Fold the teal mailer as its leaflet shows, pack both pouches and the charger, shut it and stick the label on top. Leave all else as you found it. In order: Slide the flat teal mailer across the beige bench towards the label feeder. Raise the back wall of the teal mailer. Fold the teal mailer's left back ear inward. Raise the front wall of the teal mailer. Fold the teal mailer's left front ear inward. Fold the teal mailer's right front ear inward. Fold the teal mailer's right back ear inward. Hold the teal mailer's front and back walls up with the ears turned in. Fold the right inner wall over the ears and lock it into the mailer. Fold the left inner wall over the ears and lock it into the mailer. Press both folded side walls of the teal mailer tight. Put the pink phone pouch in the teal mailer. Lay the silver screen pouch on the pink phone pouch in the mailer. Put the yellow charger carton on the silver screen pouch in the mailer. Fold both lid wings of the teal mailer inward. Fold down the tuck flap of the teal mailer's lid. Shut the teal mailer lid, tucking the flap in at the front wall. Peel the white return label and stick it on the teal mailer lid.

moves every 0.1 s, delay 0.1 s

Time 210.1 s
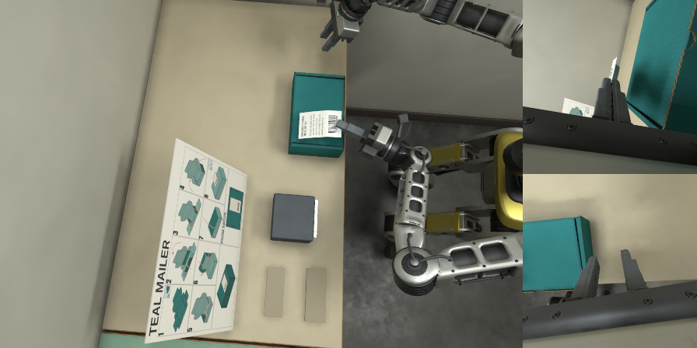C575 R549718404469595498495500600031e626702422 L555719345413507549507600499000e585696248

R493503479 L506502544500501499500e500506542
R486507459 L505506540500500498500e503507539
R483509450 L503515526e505510526
R482508449 L501523511e506512512
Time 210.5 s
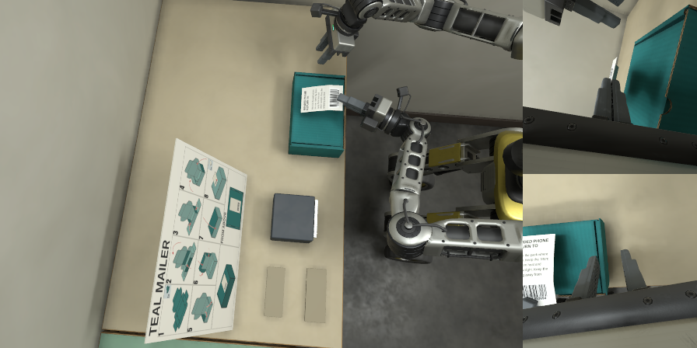C575 R545721391469595498495500600031e622703417 L557720364413508549509600499000e585699267

R483508449 L500525502
R484510452 L499520500
R488519466 L500512500
R493527480
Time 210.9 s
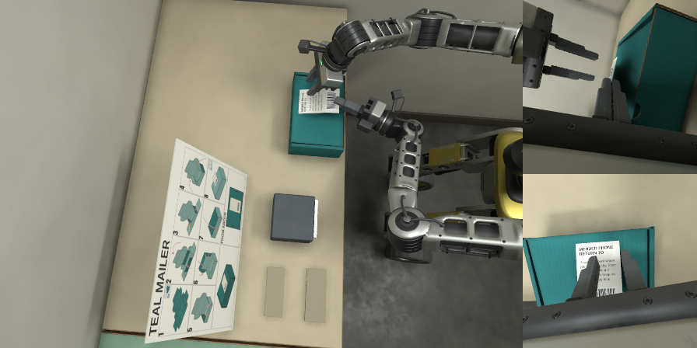C575 R537726369469595499495500600031e612704401 L557730365413508549509600499000e587705271

R498527492
R500521498 L500499500500500500513
R500511500
hold
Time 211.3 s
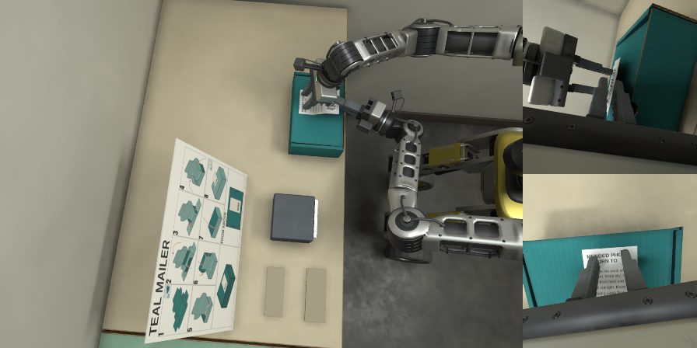C575 R536734367468595499495500600031e613708399 L557730365414508550509600499013e587705271

L499501499
L501501499
L509498495
L517496490
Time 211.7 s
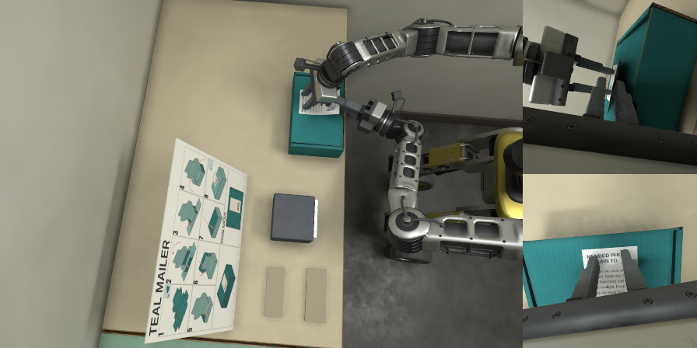C575 R536734367468595499495500600031e613708399 L558730365413508549509600499013e587705271

L520495485
R501503501 L517494480500500500504e498498487
R506497500 L507495471e496493476
R513491500 L496495462500500500506e496490464
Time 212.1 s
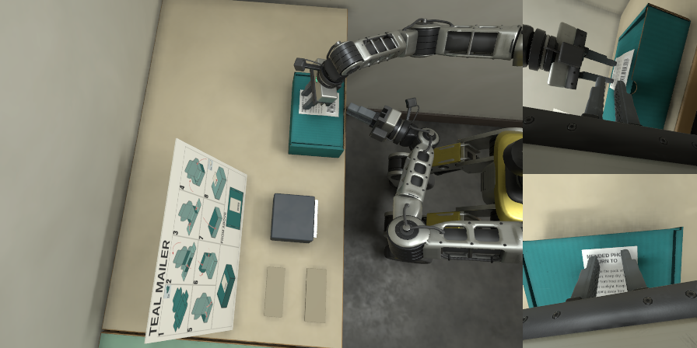C575 R537734367469595499495500600031e613708400 L566728357414508550509600499017e587705266

R520492499 L492494458e498488458
R523499498 L491495458500500500504e501487457
R516508499 L490496458e504487456
R506512500 L491496460e507487459
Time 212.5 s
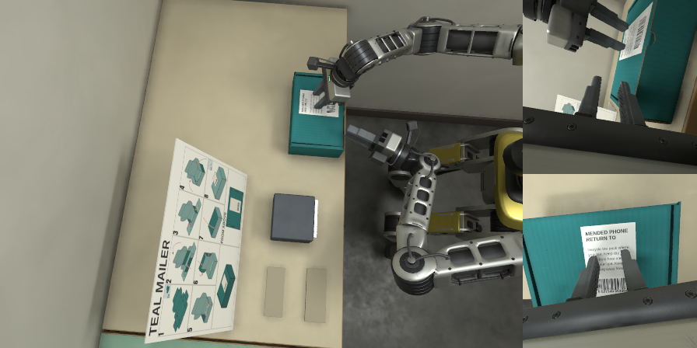C575 R545733366468595498495500600031e616711403 L562725338414509550509600499025e586700248

R501509500 L495497476
R501503500 L498498493
R506496499 L499501500
R513490499
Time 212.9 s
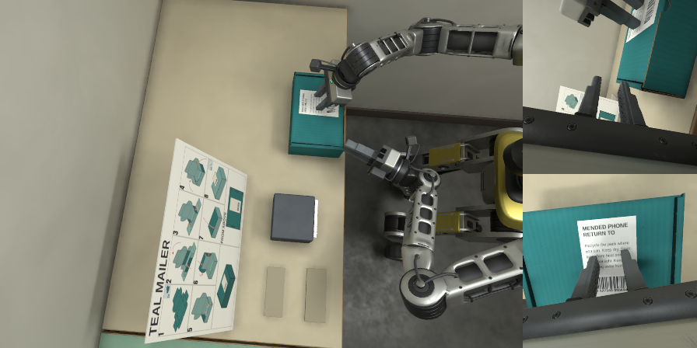C575 R546735366469595499495500600031e618712404 L560724330414508550509600499025e588696237

R519491499
R522500498e509501513
R516508498e508498515
R507511500
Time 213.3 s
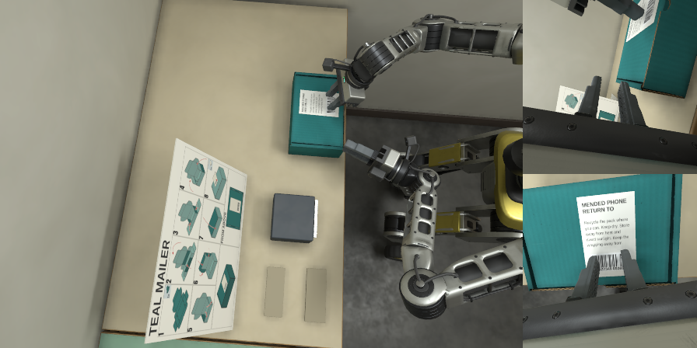C575 R555734365469595498495500600031e621713409 L560724330414508550509600499025e588697237

R501508500
R500503500
hold
hold
R502487500e497492503 L499496489500500500515
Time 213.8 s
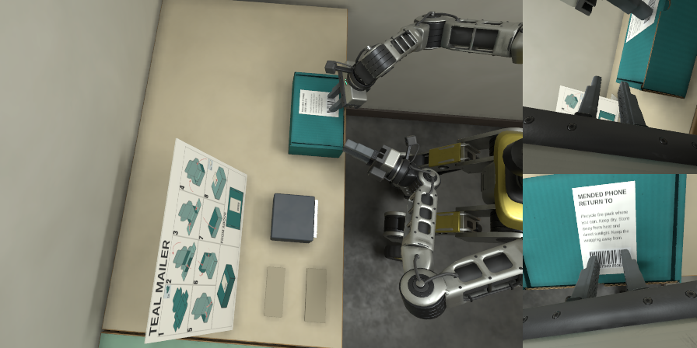C575 R555735365469595499495500600031e622713409 L560724330414508550509600499025e588697237

R505473503500499500510e494479510 L498491477500500500530
R510466512e499470523 L498488473
R515470523500500500523e507465533 L498488474500500501515
R518473530e515464536 L498489475
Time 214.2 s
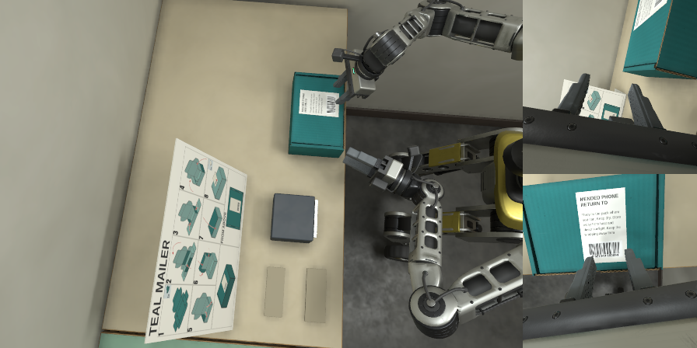C575 R559724369468595499494500600055e621705415 L559721320414508550509600499068e591693228

R520475533499500499514e522473533 L498489476
R521476534e525476529 L499493485
R519478532e525480525 L499498495
R512487519e515488514
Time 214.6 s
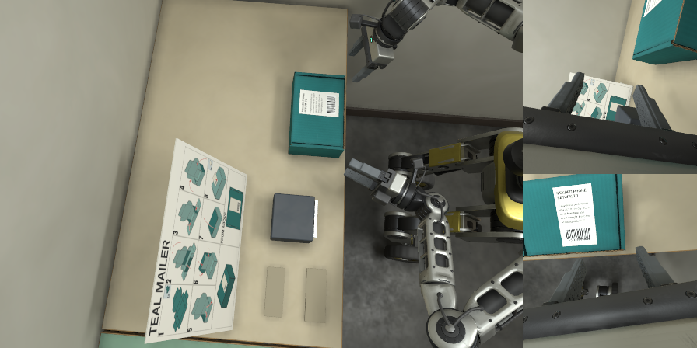C575 R568713384469595498494500600070e630692429 L559717312414508550509600499070e596688218

R504496506
hold
hold
hold
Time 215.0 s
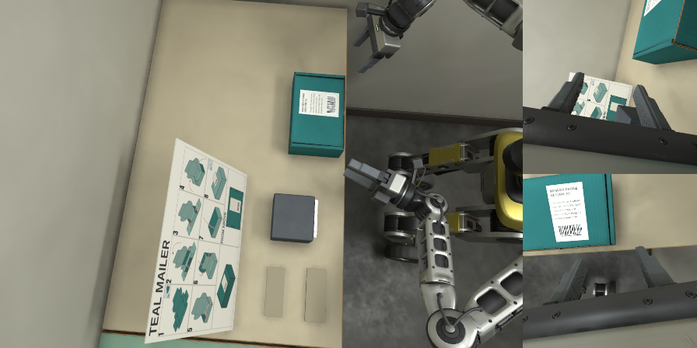C575 R570711387469595498494501600070e634689433 L559717312414508550509600499070e596688218

hold
hold
hold
hold
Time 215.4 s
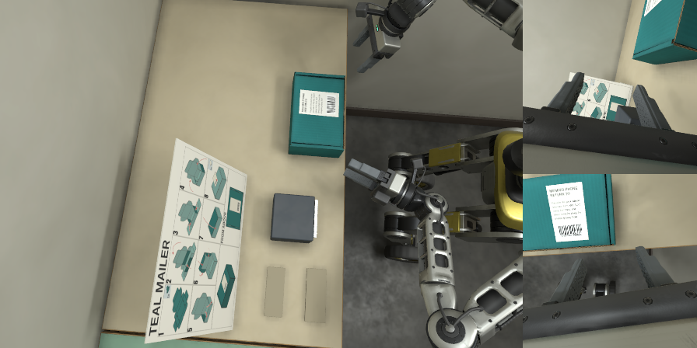C575 R570711387469595498494500600070e634689433 L559717312414508550509600499070e596688218

hold
hold
hold
hold
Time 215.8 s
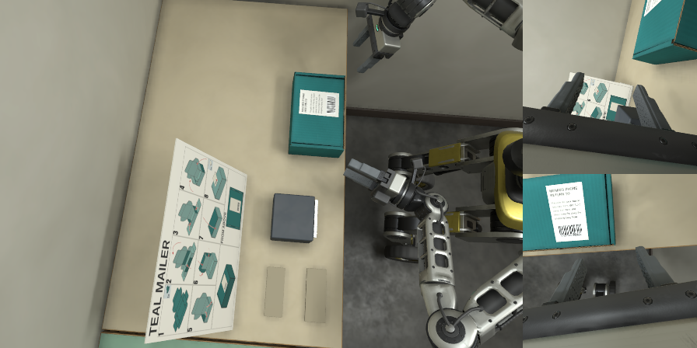C575 R570711387469595498494500600070e634689433 L559717312414508550509600499070e596688218

done
